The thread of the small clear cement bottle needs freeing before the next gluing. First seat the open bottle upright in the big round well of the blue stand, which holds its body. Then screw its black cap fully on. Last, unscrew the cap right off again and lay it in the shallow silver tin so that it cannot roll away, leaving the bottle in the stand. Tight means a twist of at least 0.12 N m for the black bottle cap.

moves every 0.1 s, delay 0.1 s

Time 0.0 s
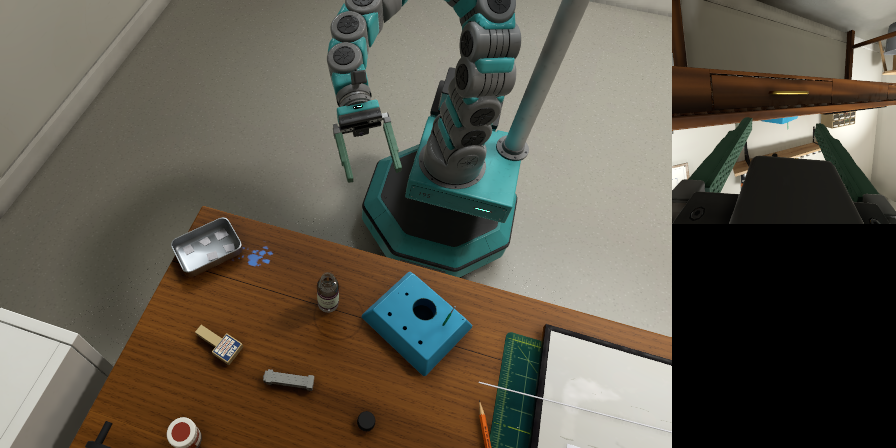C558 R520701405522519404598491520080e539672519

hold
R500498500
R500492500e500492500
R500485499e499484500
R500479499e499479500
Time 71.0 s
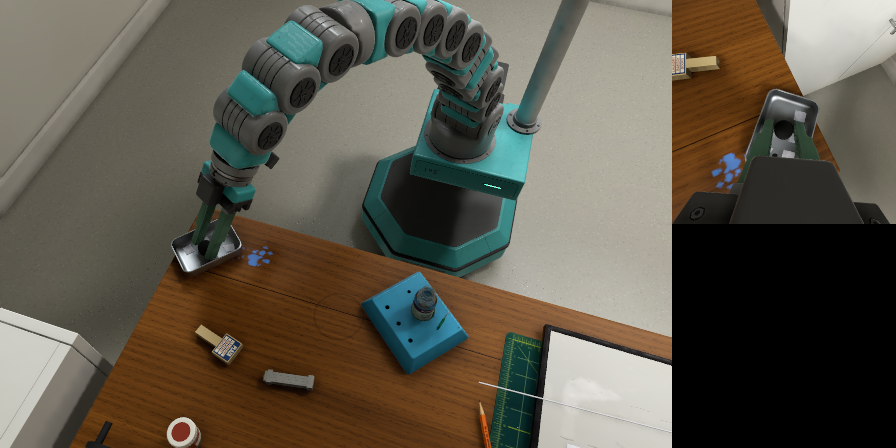C558 R448691359462585464431500572025e519634427

R500499500
hold
hold
R500499500500500500510
R500499500500500500508
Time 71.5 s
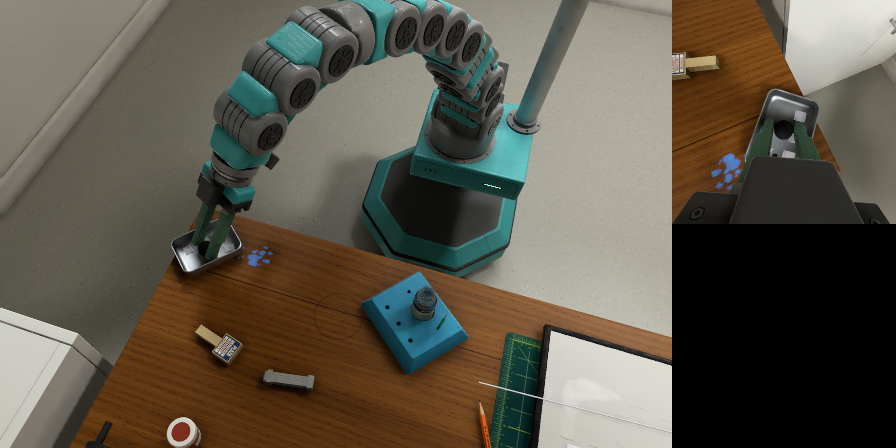C558 R448691359462585464431500572025e519634427

hold
R501499501
hold
hold
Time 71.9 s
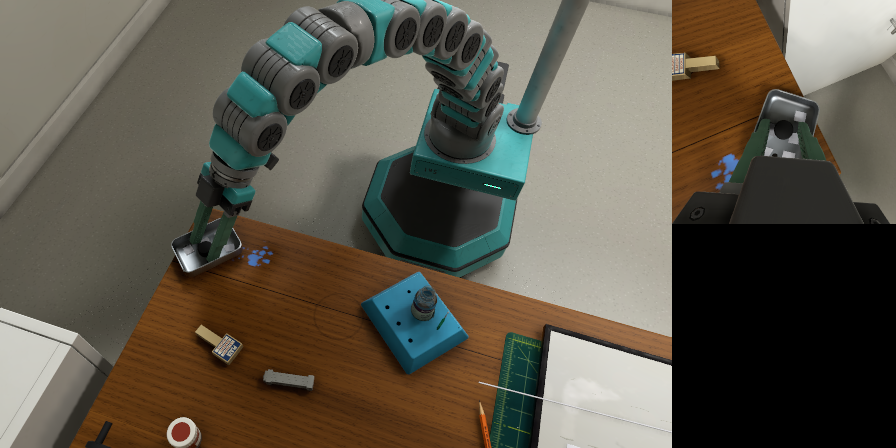C558 R448691359462585464431500572035e519634427

R501497501
R502490502
R505480505
R510471510
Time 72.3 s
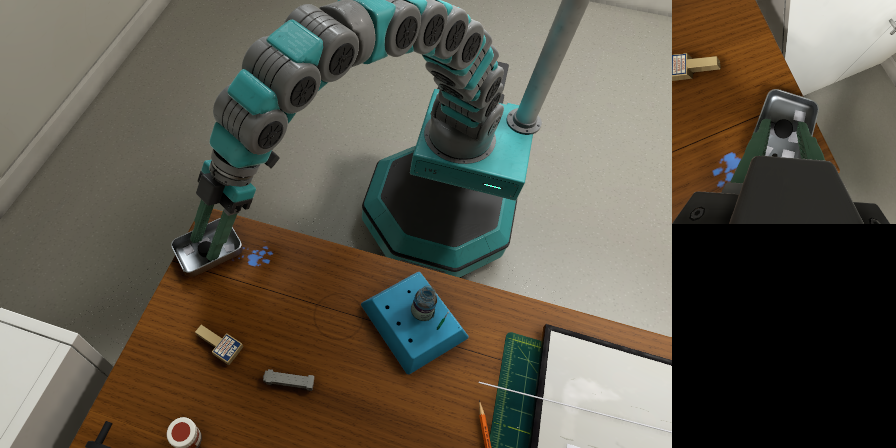C558 R448690359462585464431500572033e519634427

R515466515500500500507
R517465516
R518467516500500499522
R516472515
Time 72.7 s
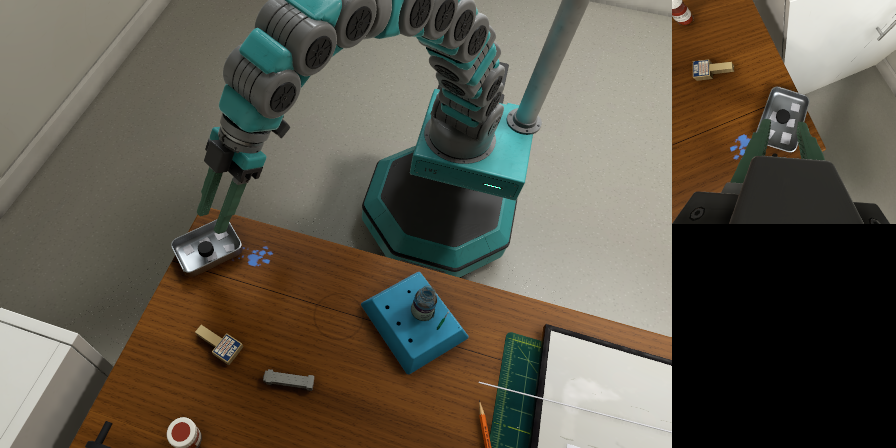C558 R454676364461585463431500572033e524627432

R512477512500500500531
R510483510
R508487508
R504492505
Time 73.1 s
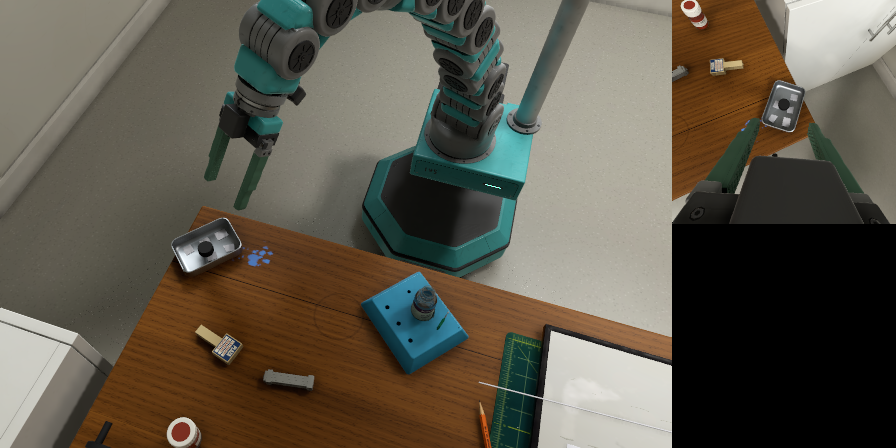C558 R460666370462585463431500572066e529622437

R501496502
hold
hold
hold
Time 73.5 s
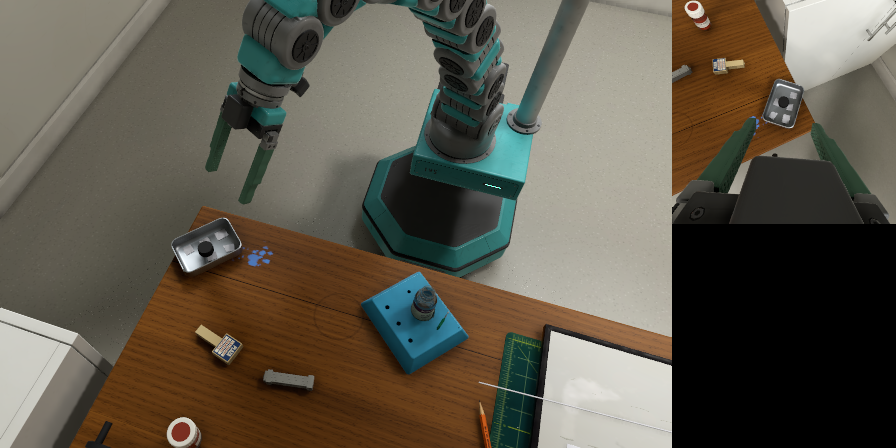C558 R461664371462585463431500572070e529621437

hold
hold
hold
hold
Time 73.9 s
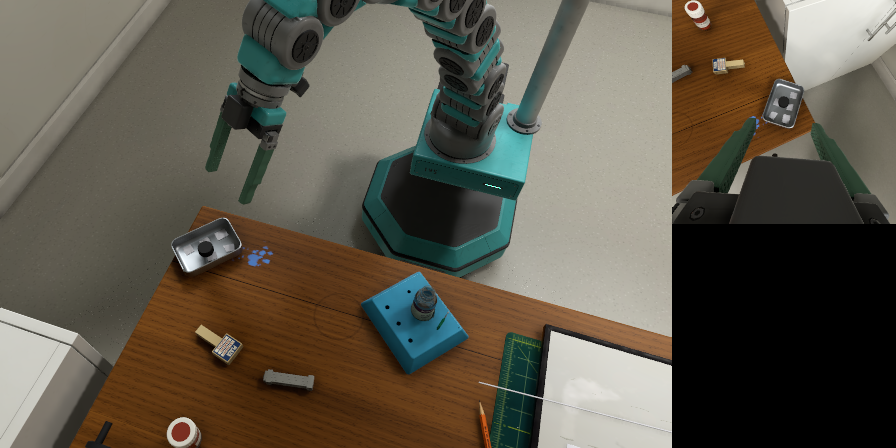C558 R461664371462585463431500572070e529621437

hold
hold
hold
hold
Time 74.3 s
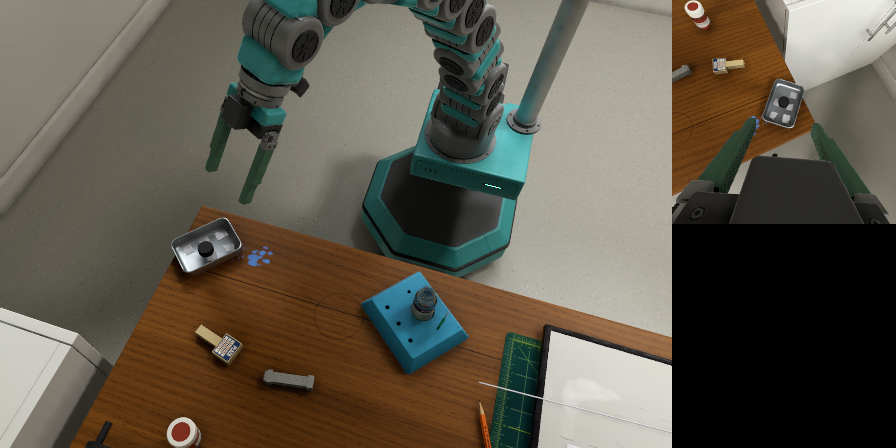C558 R461664371462585463431500572070e529621437

done
